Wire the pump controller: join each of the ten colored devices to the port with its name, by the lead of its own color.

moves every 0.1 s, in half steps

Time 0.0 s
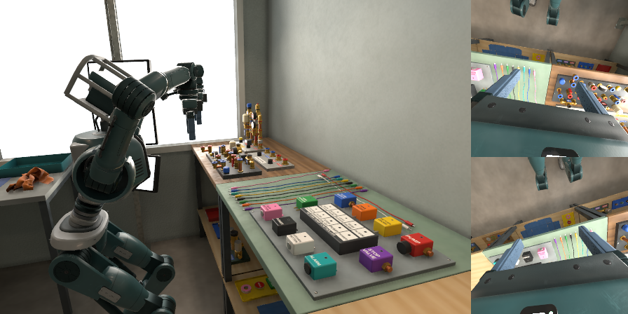C515 R461555506500600501480499598110e438515436 L459554579500600500480500598110e398514619

hold
R500494500 L500494500
R500480500e500482500 L500480500e500482500
R500464500e500464500 L500464500e500464500
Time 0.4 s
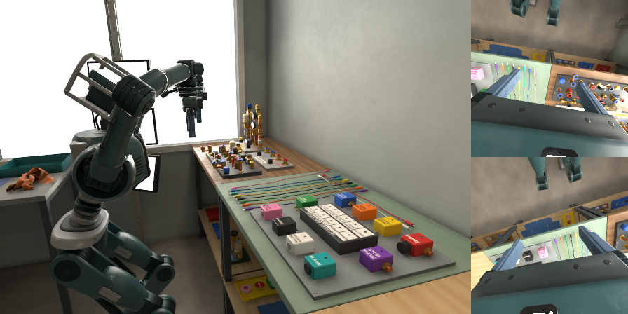C515 R461552506500600501480499598110e438514436 L459551579500600500480500598110e398513619

R500456500e500456500 L500456500e500456500
R500460500e500458500 L500460500e500458500
R500468500e500462498 L500468500e500462502
R500484500 L500484500e500478502
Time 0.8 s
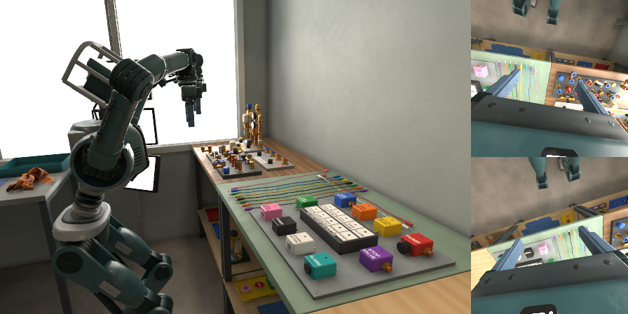C515 R461544506500600501479499598110e438504436 L459543579500600500480500598110e398504619

hold
hold
hold
hold
B501500498
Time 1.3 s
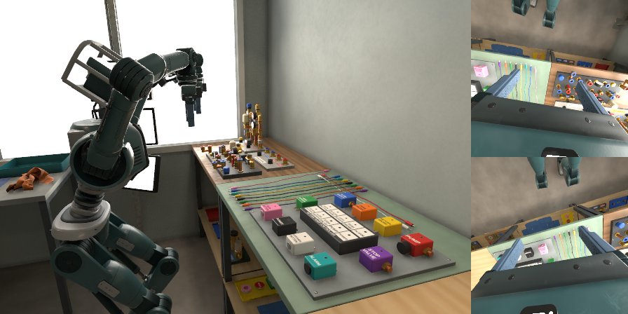C515 R461544506500600501480499598110e438504436 L459543579500600500480500598110e398503619

B505498492
B510494481
B517491469
B523488459
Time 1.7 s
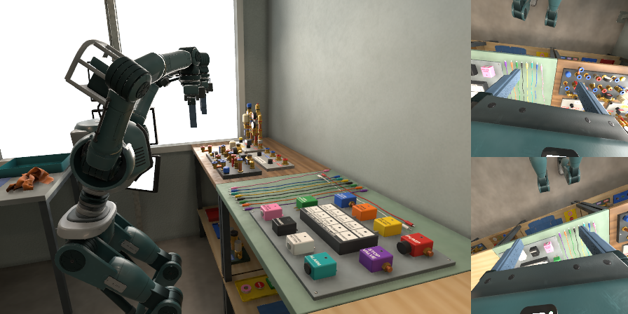C515 R466544498500600501487499599110e438504431 L469542571500600500487500599110e408503616

B528485450
B531482442
B535479435
B538477429
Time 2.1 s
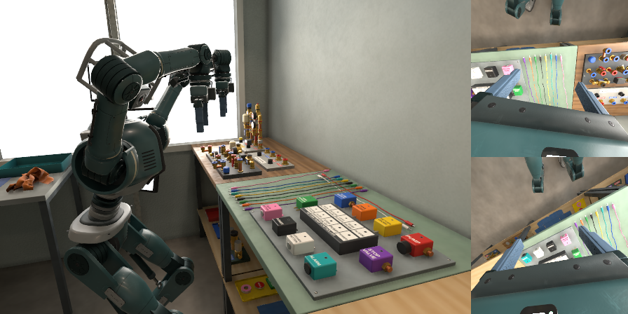C515 R476544475500600501505499600110e437504416 L493543547500600500505500600110e439503604

B540476425
B540476424
B541476423
B540477425
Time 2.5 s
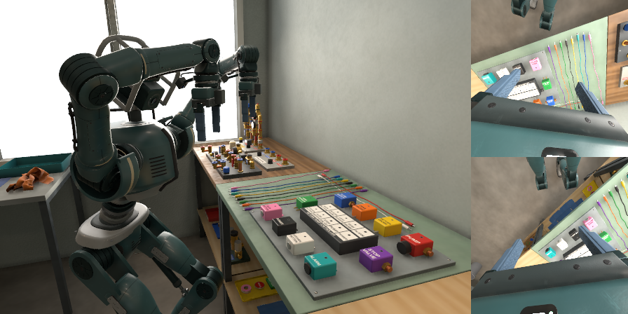C515 R483544445500600501528499596110e431504396 L516543510500600501529500596110e477503578

B538477428
B535479433
B532481439
B528484447
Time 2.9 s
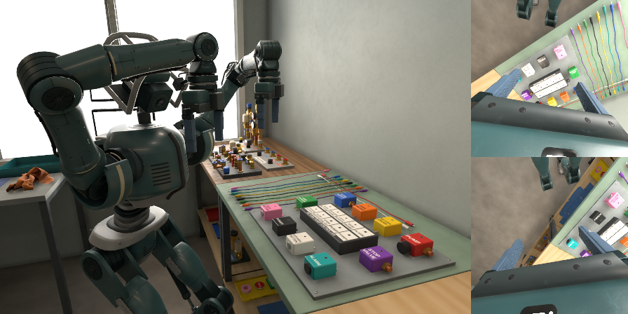C515 R483544420500600501545499589110e421504381 L527543479500600501546499589110e505503549

B524487456
B519490466
B513493477
B506497488
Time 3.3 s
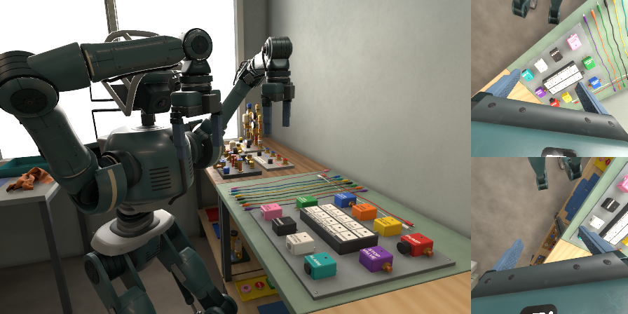C515 R481544406500600501555499584110e415504373 L531543459500600501555499583110e517503531

hold
hold
hold
hold
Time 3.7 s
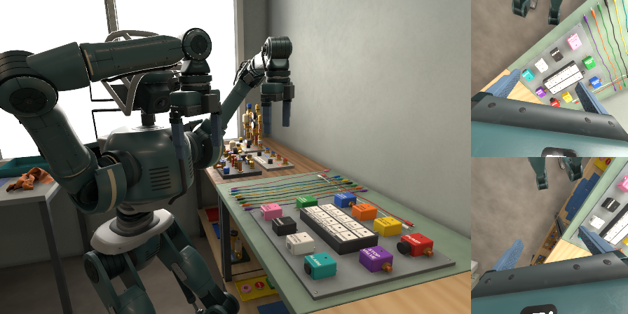C515 R481544406500600501555499583110e415504373 L531543459500600501555500583110e517503531

hold
hold
E502500
E518501
E546502
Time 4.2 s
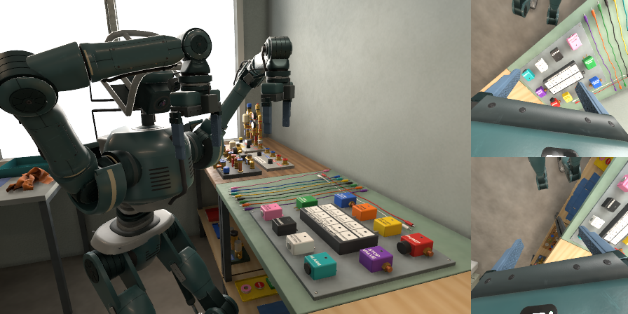C515 R481544406500600500555499583110e415504373 L531543459500600500555500583110e517503530

E580503
E607505
E622505
E620505
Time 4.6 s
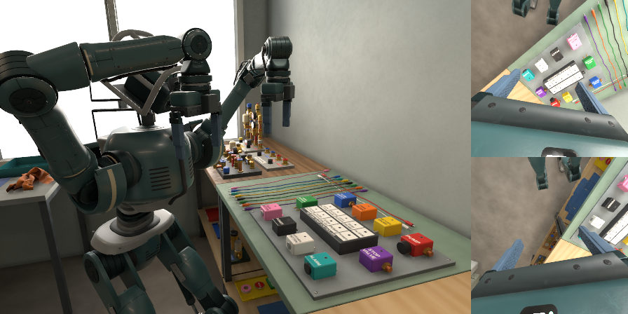C515 R481544406500600500555499583110e415504373 L531543459500600500555500583110e517503530

E601504
E569503
hold
hold
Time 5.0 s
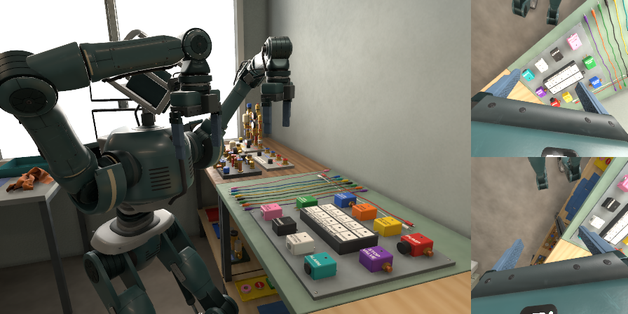C515 R481544406500600500555499583110e415504373 L531543459500600500555500583110e517503530

hold
hold
hold
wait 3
L494504494498500504500
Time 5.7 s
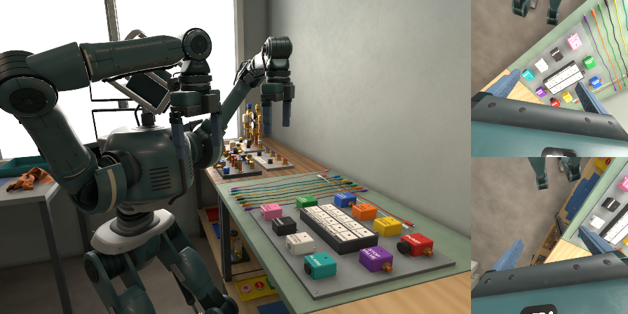C515 R481544406500600500555499583110e415504373 L531543459500600500555500583110e517503530

L489508486492502510500
L481512479487504515500
L471514471483504521500
L463516464479504529500
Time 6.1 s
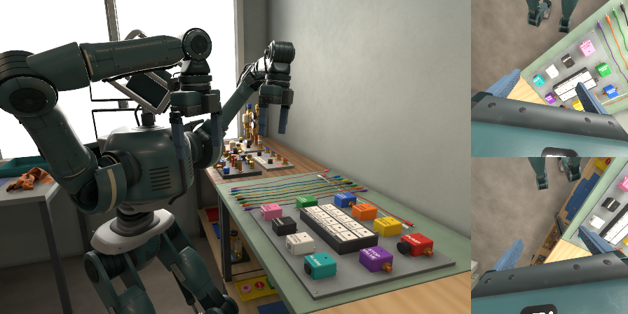C515 R481544406500600500555499583110e415504373 L526545453486598490556516581110e520506531

L456512458472502535500
L450504454468500541500e528532511
L444492452466498549500e529536513
L444480450464494555500
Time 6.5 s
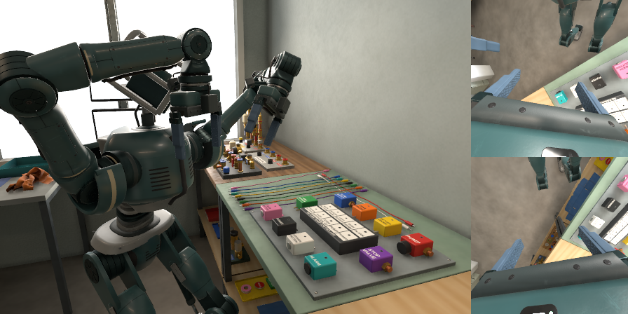C515 R481544405500600501555499583110e415504373 L514545443455583467544553573110e527513533

L448464452463488562500
L458448456463482568500
L476432459463478572500
L499420466467472579500
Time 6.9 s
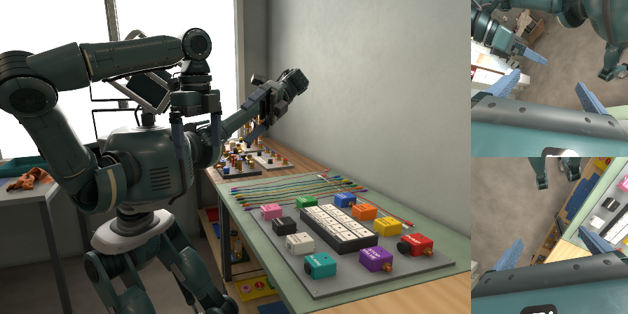C515 R481544406500600500555499583110e415504373 L507533433430539440498582557110e535525537

L525414473470466585500
L557416482474460589500
L588428494482456591500
L616448503490454594500
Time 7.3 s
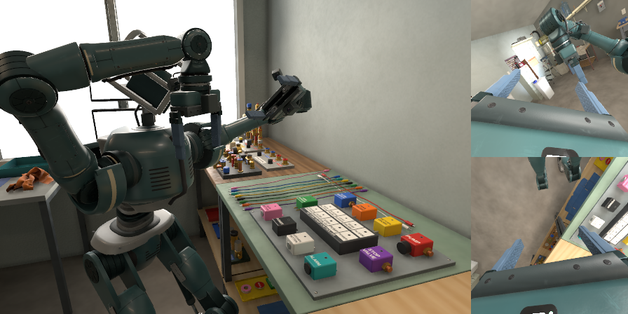C515 R481544406500600501555499583110e415504373 L518517430441488420438570535110e539541546

L636476512496454596500
L647512522504454596500
L653546535514452597500
L644578544520454597500
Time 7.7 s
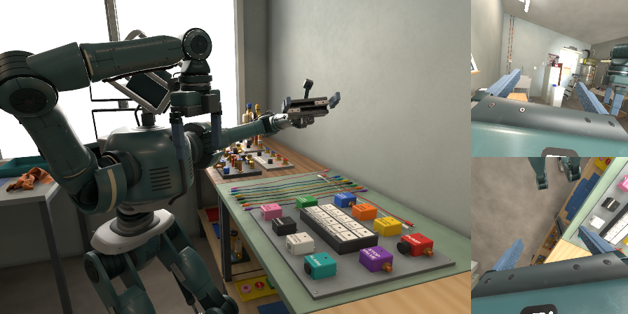C515 R481544405500600501555499583110e415504373 L549519435493466406400507505110e536554557

L626608553524458593500
L602632560530462589500
L575644569534466588500e462520550
L543650576536470586500e462518546
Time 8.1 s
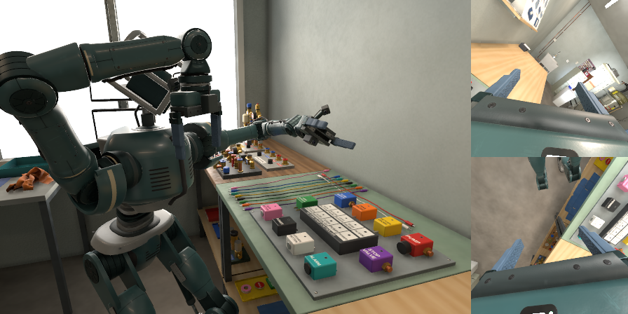C515 R481544405500600501555499583110e415504373 L573550450539505408428440467110e528562569

L511654581539474582500e458508544
L484648587541476580500e456500540
L458638590543480576500
L436624589543486572500
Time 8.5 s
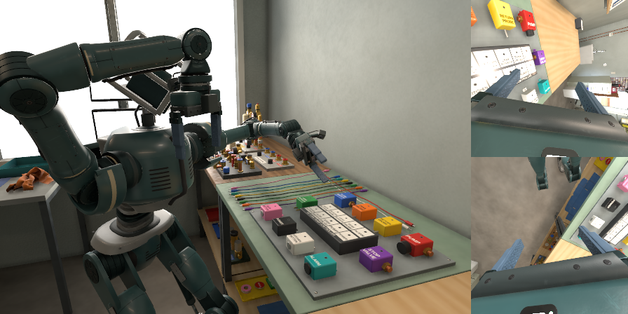C515 R481544406500600501555499583110e415504373 L568582470536555424479426436110e519563578

Re500498500 L420606589541490568500e461484528
L408586588539492562500
L392580597545494566500
L394552588542496558500
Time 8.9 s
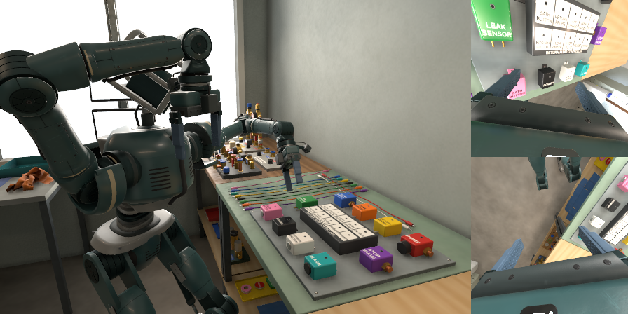C515 R481544406500600500555499583110e415504373 L547600490506585447514447416110e510559584

L401532576536500552500e473476513
L407518572532502547500e476472509
L411508566530502541500e480478505
L422498557529502535500e482480507
